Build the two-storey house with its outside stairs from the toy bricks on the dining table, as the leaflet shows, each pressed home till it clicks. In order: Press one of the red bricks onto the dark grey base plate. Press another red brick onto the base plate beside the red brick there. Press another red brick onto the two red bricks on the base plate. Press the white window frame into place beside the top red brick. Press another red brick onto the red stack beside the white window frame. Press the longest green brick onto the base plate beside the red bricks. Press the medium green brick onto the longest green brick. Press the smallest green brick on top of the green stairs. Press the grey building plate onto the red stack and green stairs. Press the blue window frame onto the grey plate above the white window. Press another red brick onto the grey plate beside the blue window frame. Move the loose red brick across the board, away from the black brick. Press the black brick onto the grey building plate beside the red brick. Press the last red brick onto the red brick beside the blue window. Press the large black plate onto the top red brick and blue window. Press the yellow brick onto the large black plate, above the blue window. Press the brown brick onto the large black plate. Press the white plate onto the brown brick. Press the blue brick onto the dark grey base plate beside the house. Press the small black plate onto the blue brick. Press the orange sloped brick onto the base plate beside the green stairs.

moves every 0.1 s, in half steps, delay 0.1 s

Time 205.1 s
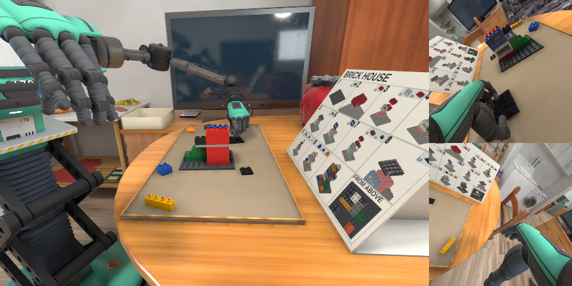C520 R454510318500600500592500460096t515488623i521606624m504607626r487607622l472604602e372484270 L515564450501600496482504598021t516479606i517427608m506456574r490459566l479461559e438489494

L498508500
L498512500
L500514500
hold
hold
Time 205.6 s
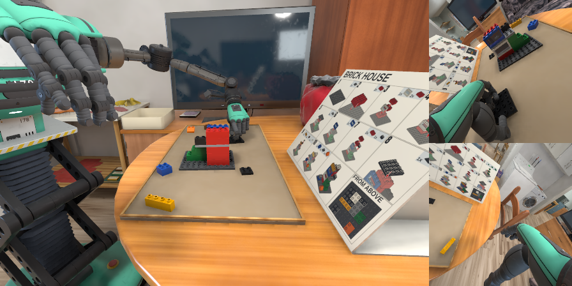C520 R454510318500600500592500460096t515488623i521606624m504607626r487607622l472604602e372484270 L515567450501600496482504598021t516479606i517427608m506456574r490459566l479461559e439490494

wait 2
Lt501497500i501503500
Lt501495500i501505500
L500500500
Lt500500499i500501500
Lt500498499i500503498m500500498r500500499l500500499
Lt500495498i500506497m500500497r500500497l501500497
Lt500496499i500504498m500500497
Lt501497499i501503499m500500497r500500497l501500497
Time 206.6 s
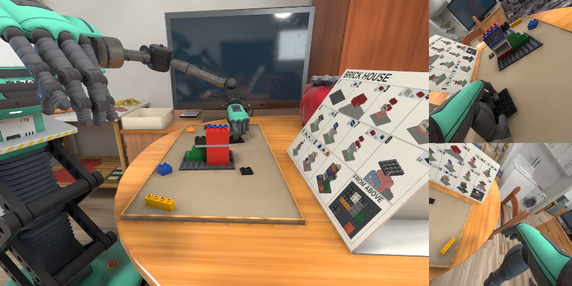C520 R454510318500600500592500460096t515488623i521606624m504607626r487607622l472604602e372484270 L515567449501600496482504598019t516477606i517430607m506456572r490459564l479461558e439490494

Lm500500497r499500497
Lm500500497l500499498
Li500503499r500499498
Lr500499499
L500480500
